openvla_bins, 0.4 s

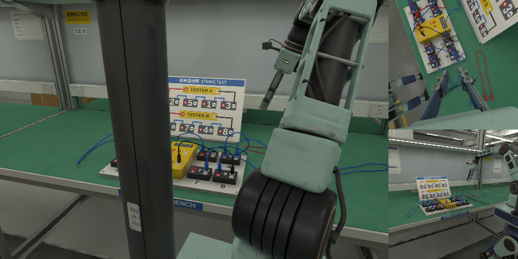R 246 -93 861, -30 82 48, 39 -36 85, 28. Base. Camera 1357, -1 -93 -37

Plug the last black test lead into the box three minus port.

152 143 125 154 201 193 52 128 128 128
